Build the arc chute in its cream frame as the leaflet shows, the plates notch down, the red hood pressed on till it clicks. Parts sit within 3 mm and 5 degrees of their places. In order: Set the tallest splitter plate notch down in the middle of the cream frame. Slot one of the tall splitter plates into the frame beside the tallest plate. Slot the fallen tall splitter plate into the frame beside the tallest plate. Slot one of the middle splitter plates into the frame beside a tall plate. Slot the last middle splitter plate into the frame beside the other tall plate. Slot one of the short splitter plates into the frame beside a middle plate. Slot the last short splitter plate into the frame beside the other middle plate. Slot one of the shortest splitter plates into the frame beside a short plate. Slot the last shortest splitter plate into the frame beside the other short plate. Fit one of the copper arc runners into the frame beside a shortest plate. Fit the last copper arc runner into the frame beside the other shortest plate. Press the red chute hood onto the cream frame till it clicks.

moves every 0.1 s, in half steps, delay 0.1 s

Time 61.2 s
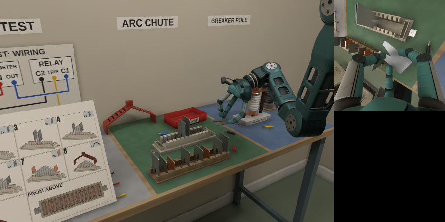C522 R557596470451587489584550520038t500483649i528516653m472516653e606579419

hold
hold
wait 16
R500494500503500501500
R499490498507498502500
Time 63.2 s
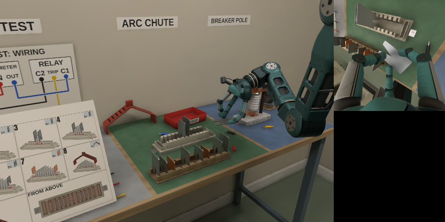C522 R557596470451587489584550520038t500483649i528516653m472516653e606579419

R499490496515492502500
R498492494524488503500
R498492492529486506500
R497492490531484505500
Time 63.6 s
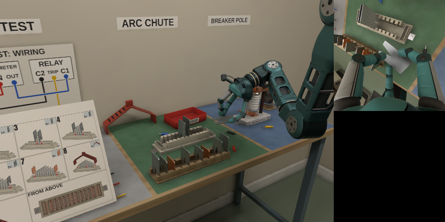C522 R557594469450587497582548531038t500483649i528516653m472516653e606580417

R495492491533484504500
R493492492533484504500
R493492492533484504500
R493494492533484504500
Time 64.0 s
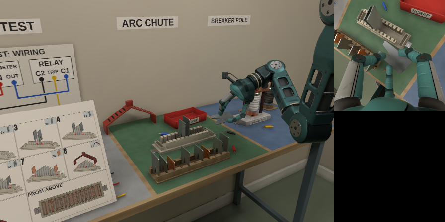C522 R556592468447584512576541551038t500483649i528516653m472516653e606580412

R493496490533482504500
R493496490533482504500
R491496492533482504500
R492498494532482502500i484491494
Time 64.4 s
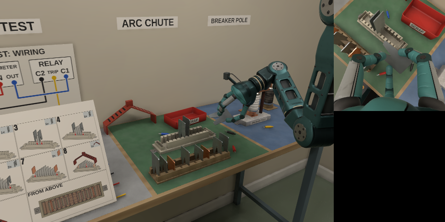C522 R554591466442578524567528569038t500483649i528516653m472516653e607581407

R492498494532482502500
R492500494532482502500
R489502493532482502500
R490502495532482502500
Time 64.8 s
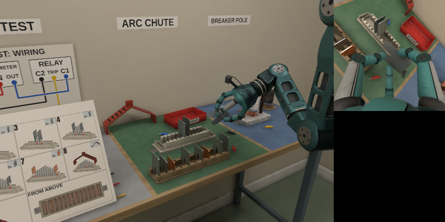C522 R552591465437570534556511582038t500483649i528516653m472516653e607581402

R491502497532482502500
R491502497532482501500
R491504499532480501500
R489504499532480501500
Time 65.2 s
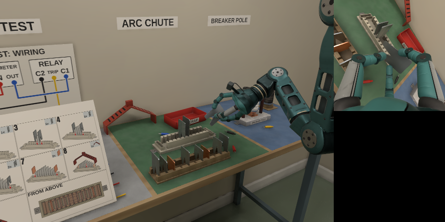C522 R549591465431560541545491589038t500483649i528516653m472516653e608581398

R490504501531480499500
R492504500531480499500
R492504502529480499500
R490502503529478499500
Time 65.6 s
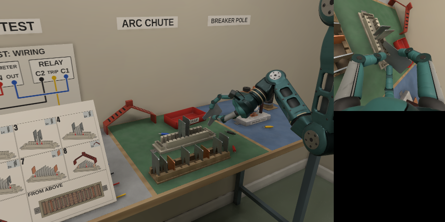C522 R547592465425551542531471590038t500483649i528516653m472516653e609581396

R492502507531478499500
R492502507530478497500
R492502509530480497500
R490500509530478497500
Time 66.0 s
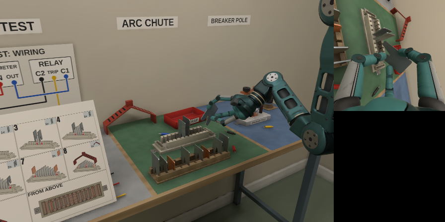C522 R545592466419543540517451586038t500483649i528516653m472516653e609581397

R490500509529478497500
R490500509529478497500
R491502511529476497500
R490504509529476497500
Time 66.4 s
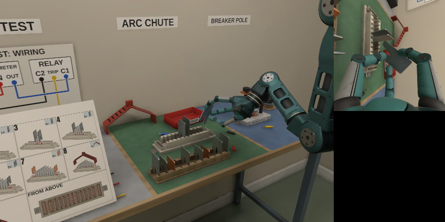C522 R543592468414536535502433575038t500483649i528516653m472516653e608581400

R489506506526474496500
R489506504526474496500
R489508504524472497500
R487510504523472495500
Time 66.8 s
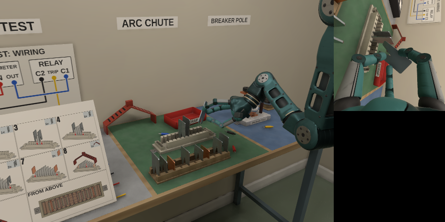C522 R541594469409533525488420559038t500483649i528516653m472516653e607581404

R487508504523472495500
R487508504522472495500
R485506507522470497500
R485506507522470497500
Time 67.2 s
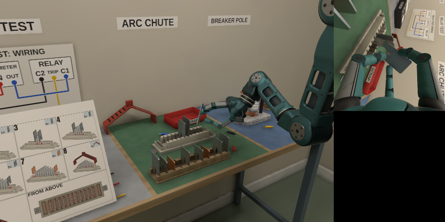C522 R538596470406533510474413541038t500483649i528516653m472516653e605581410

R486506509522470495500
R487504511520470496500
R485504511520470496500
R485504511520470496500
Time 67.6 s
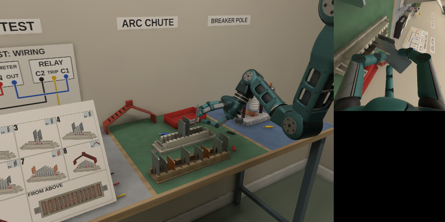C522 R535597471406535494465409521038t500483649i528516653m472516653e603579417

R485504513519470494500
R485504513517468495500
R483506512517468495500
R483506512515468493500
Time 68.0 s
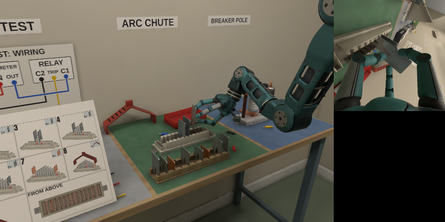C522 R532598474411540478459409499038t500483649i528516653m472516653e599577426

R484506509514468491500
R486506509512470492500
R490506507509476495500
R494506506507482496500
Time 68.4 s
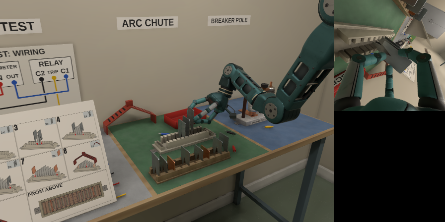C522 R528600475420547463457412481038t500483649i528516653m472516653e594574434

R496508501503488497500
R497510499501494497500
R500508500
hold
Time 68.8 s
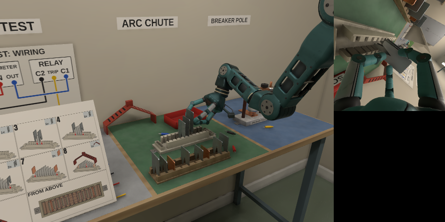C522 R528602475424550458456413476038t500483649i528516653m472516653e591572437

hold
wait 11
R498502501
R496504501
R498506501
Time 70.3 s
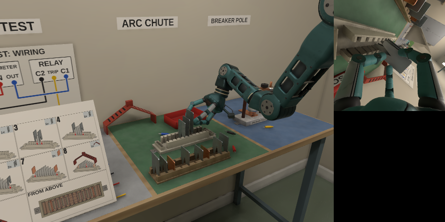C522 R528602476424550458456413476038t500483649i528516653m472516653e591572437

R500506500
R500508500
R500510500
R500512500
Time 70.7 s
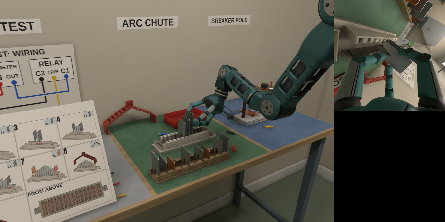C522 R527604476424550458456413476038t500483649i528516653m472516653e591572437

R500510500
hold
hold
hold
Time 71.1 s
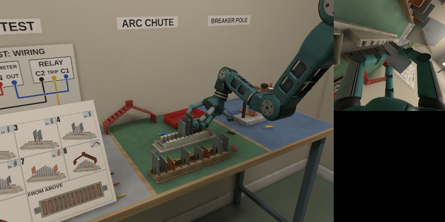C522 R527606476424550458456413476038t500483649i528516653m472516653e591572437

R500504500503500495500
R500506500507500489500
R500508500510500484500
R500508500509500482500
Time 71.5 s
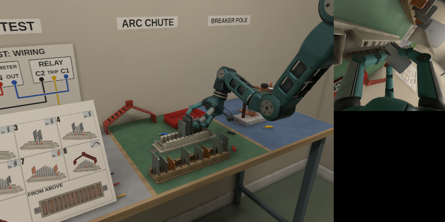C522 R528607476427555460452416473038t500483649i528516653m472516653e591572436

R500508500509500482500
R500508500509500482500
R500506500508500487500
R500504500507500489500
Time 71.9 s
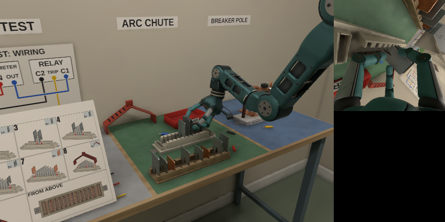C522 R528609476435566464442425468038t500483649i528516653m472516653e588572436

hold
hold
R501500502
hold
hold
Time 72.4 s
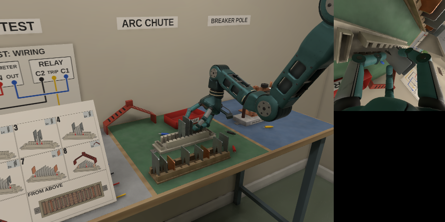C522 R528609476437569465439428466038t500483649i528516653m472516653e587572435

Rt500499500
Rt500493501i491495496m509495496
Rt500484503i500500499m500500499
Rt500481504i505503500m495503500
Rt500486502i505503500m494503500
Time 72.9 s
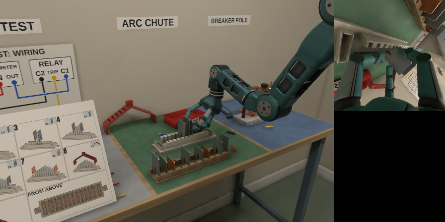C522 R528610476437569465439428466043t500476650i528516653m472516652e587572435

Rt500493501i505503500
Ri502501500m498501500
hold
hold
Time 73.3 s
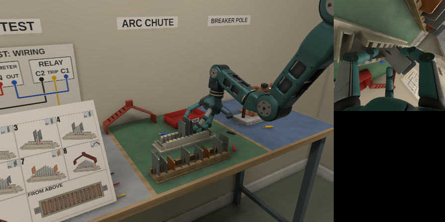C522 R528609476437569465439428466060t500462653i533519653m467519652e587572435

hold
R502492499497500503500t500498500i501501500m499501500
R504484501496500508500
R508472504492502515500
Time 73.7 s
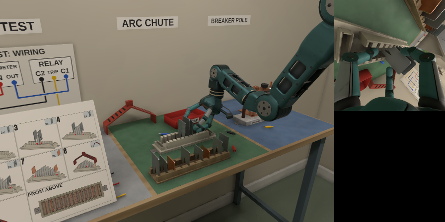C522 R528609476436569465440427467060t500462653i533519653m467519652e587572435

R510468505489506518500
R509472501487514519500
R507482496486524517500t500498500i502501500m498501500
R506488492485530513500t500496500i504502500m496502500
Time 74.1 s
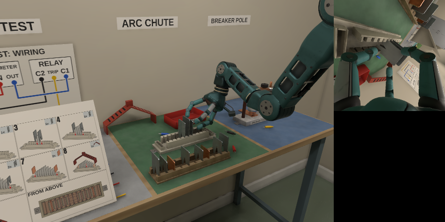C522 R529603477427558464448419475063t500460653i534520653m466520652e591572436

R506488492485532511500t500496500
R505488490483532512500
R507490489481532512500
R507488489481530512500
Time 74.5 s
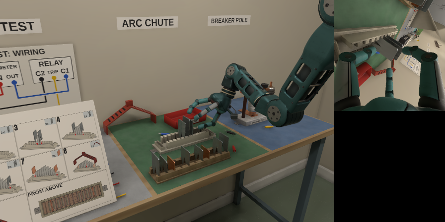C522 R530600475415548476452412496070t500456653i537522653m462522652e596575430

R507488487478530511500
R506488486478528511500
R506488486478528509500
R507486487476528510500
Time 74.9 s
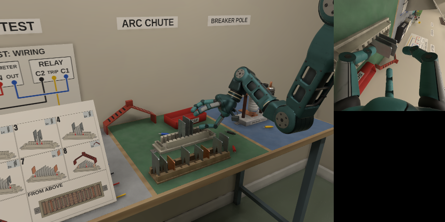C522 R531597473408538490461410519071t500456653i538522653m462522652e600578423

R507486487474528510500
R504486486474526510500
R504484486475524508500
R507482487473524508500
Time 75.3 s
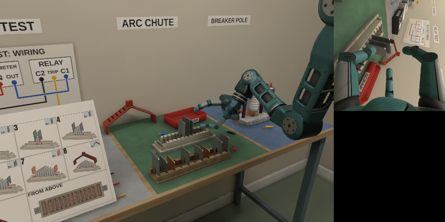C522 R532594471405531503473413542071t500456653i538522653m462522652e603580416

R506484486471524507500
R506484486471524507500
R505484484470522505500
R507486483470522505500
